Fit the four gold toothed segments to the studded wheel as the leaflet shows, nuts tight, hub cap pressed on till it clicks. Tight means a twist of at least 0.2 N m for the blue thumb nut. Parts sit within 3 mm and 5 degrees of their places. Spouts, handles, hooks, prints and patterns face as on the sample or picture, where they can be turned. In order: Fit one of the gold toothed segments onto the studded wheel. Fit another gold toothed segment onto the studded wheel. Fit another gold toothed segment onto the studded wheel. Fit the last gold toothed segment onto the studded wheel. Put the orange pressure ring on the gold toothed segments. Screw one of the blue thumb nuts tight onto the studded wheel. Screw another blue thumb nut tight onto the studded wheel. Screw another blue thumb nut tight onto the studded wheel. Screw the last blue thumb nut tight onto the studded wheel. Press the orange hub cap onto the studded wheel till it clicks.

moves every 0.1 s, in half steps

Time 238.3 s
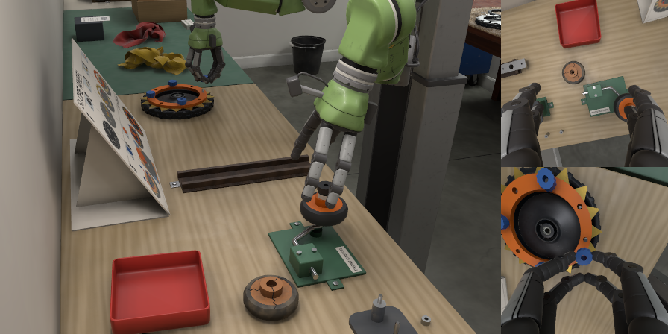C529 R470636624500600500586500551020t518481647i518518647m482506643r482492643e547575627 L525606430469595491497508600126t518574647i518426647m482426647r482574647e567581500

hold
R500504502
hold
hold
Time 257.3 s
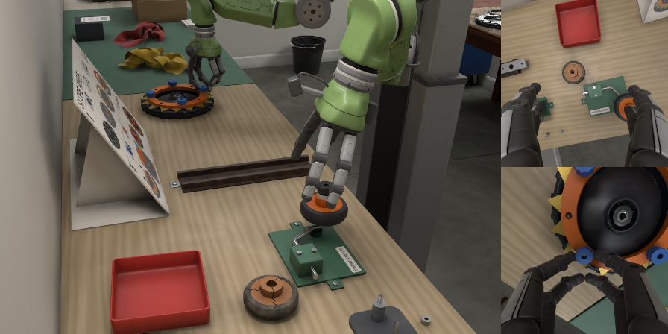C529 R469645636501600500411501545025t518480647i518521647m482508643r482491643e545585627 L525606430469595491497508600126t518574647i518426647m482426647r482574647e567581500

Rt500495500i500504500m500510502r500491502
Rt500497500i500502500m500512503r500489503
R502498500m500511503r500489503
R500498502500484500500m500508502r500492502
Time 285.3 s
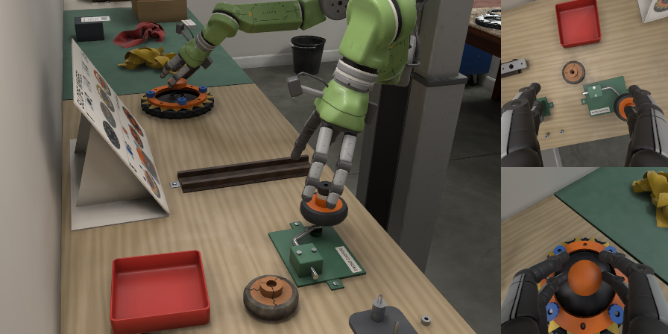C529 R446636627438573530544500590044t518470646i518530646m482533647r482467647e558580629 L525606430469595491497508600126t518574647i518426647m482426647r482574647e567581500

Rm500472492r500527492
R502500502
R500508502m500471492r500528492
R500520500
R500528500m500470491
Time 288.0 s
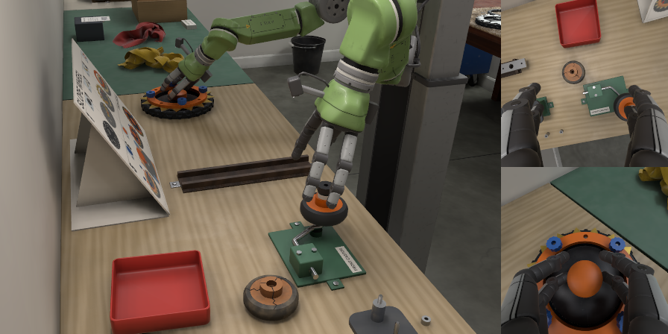C529 R445646627439573530543500590044t518470646i518530646m482533646r482468647e556582628 L526606430469595491497508600126t518574647i518426647m482426647r482574647e567582501

R502492500r500536489
R502492500
R502492500r500537488
hold
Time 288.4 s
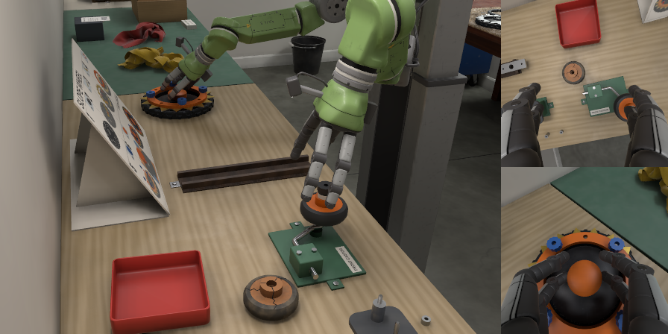C529 R445645627438573530544500590044t518470646i518530646m482532647r482467648e556582628 L525606430469595491497508600126t518574647i518426647m482426647r482574647e567582500

Rr500538487
Rm500462486r500538486
hold
Rm500462485
Rm500461485r500538485
R502496500r500539484
R502500502t500498500i500502500m500463485r500537485
Rt500492500i500508500m500468487r500532487
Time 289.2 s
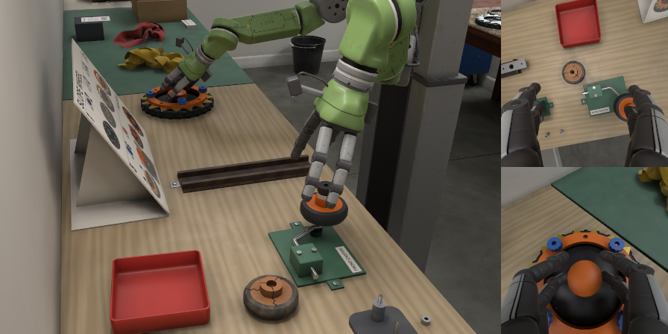C529 R445645627438573530543500590045t518469646i518530646m482532647r482468647e556582628 L525606430469595491497508600126t518574647i518426647m482426647r482574647e567581500

Rt500488500i500512500m500473490r500526490
Rm500475490r500525490
Rm500477491r500523491
Rm500478492r500522492
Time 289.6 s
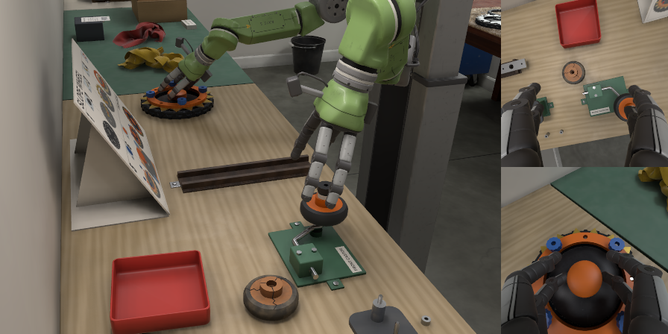C529 R445645627438573530544500590067t518458646i518541646m482533645r482467645e556582628 L525606430469595491497508600126t518574647i518426647m482426647r482574647e567581500

Rm500480493r500520493
Rm500482494r500519494
Rm500483495r500517495
Rm500485496r500516496
Rm500487497r500514497
Rm500488497r500513497
Rm500490498r500511498
Rm500492498r500510498
Rm500493499r500508499
Rm500495499r500507499
Rm500496500r500505500
Rm500498500r500504500
Rm500499500r500502500
Rm500501500r500501500
Rm500502500r500499500
Rm500503501r500498500
Rm500505501r500497500
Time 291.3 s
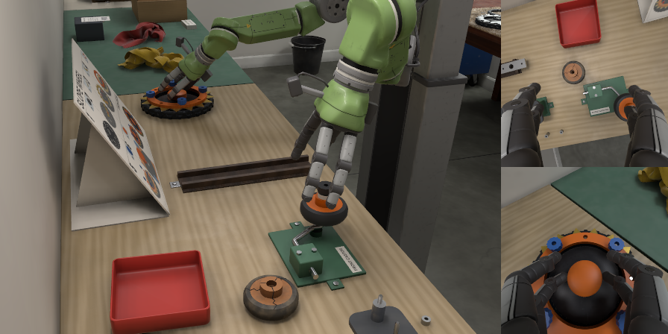C529 R445645627438573530544500590068t518458646i518542646m482536646r482465646e556582628 L525606430469595491497508600126t518574647i518426647m482426647r482574647e567581500

Rm500506500r500496500
Rm500505500r500495500
R502490502r500495500
R502478502
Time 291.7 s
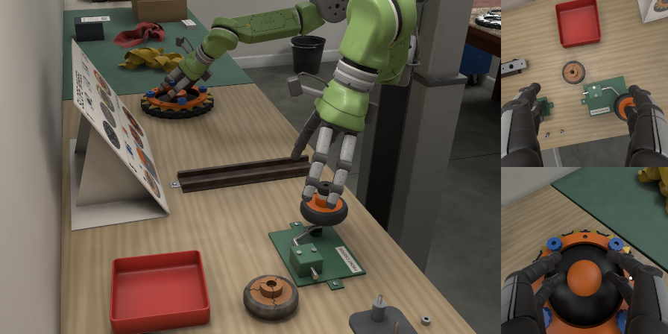C529 R445644627438573530543500590068t518458646i518542646m482541647r482460646e557581628 L525606430469595491497508600126t518574647i518426647m482426647r482574647e567581500

R504462501
R509446497
R513432496
R515424496
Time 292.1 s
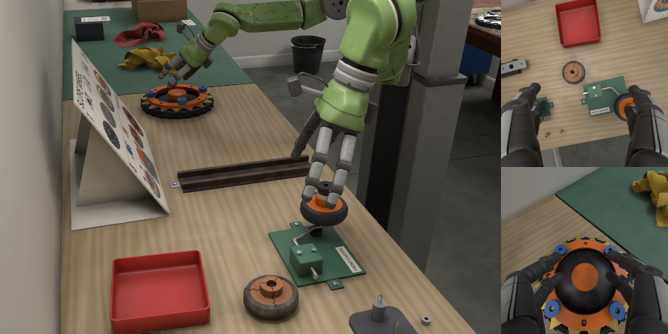C529 R446635626438573530543500590068t518458646i518542646m482542647r482458646e559579629 L525606430469595491497508600126t518574647i518426647m482426647r482574647e567581500

R515426494
R513436494
R511452498
R508466499
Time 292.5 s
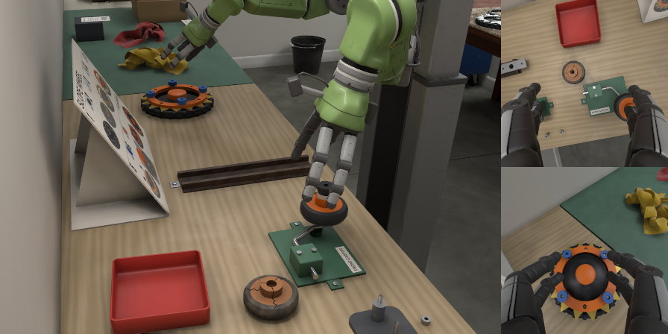C529 R450619625438573530543500590068t518458646i518542646m482542647r482458646e562576630 L525606430469595491497508600126t518574647i518426647m482426647r482574647e567581500

R504482501
hold
hold
hold
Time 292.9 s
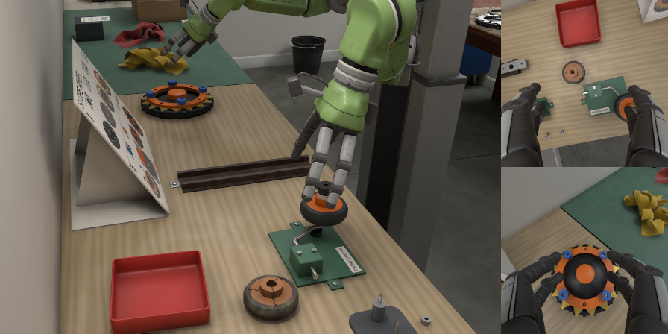C529 R450617625438573530544500590068t518458646i518542646m482542647r482458646e562576631 L525606430469595491497508600126t518574647i518426647m482426647r482574647e567581500

hold
hold
hold
hold
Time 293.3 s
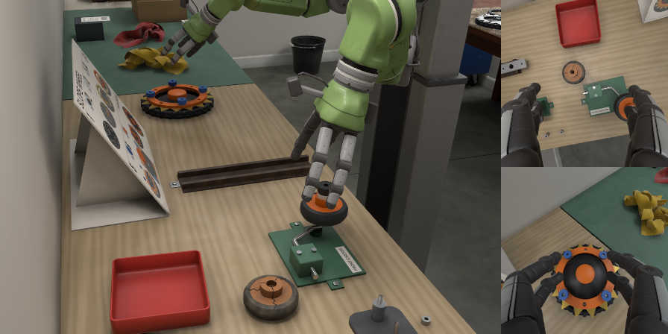C529 R450617625438573530544500590068t518458646i518542646m482542647r482458646e562576631 L525606430469595491497508600126t518574647i518426647m482426647r482574647e567581500

R502498502
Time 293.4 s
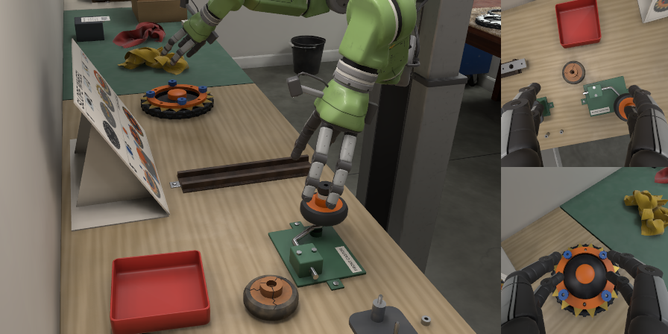C529 R450617625438573530544500590068t518458646i518542646m482542647r482458646e562576631 L525606430469595491497508600126t518574647i518426647m482426647r482574647e567581500

done
